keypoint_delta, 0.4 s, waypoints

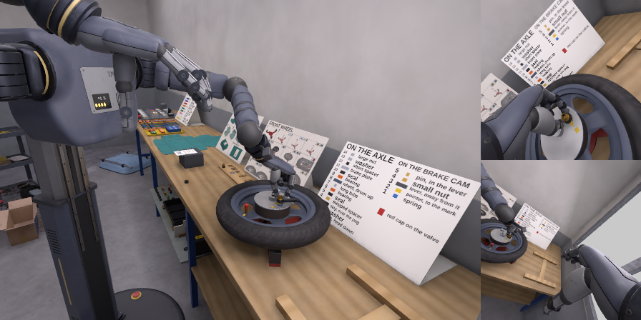R -108 64 382, 25 97 7, 93 -26 27, 96, tips 15 -11 124, 21 103 125, 4 105 126, -13 105 122, -28 103 103. L 134 371 725, 0 100 0, -97 0 -25, 0, tips 4 -37 124, 26 -55 126, 7 -44 69, -10 -41 62, -22 -41 55. Base. Camera 523, 1 34 94, 100 -2 0

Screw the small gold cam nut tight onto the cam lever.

R500499500t500500500i500501500m501500500r500501500l500500500 L500500500492500498508500502t509508500i491492500m500500499r500500500l500500500 B500500500
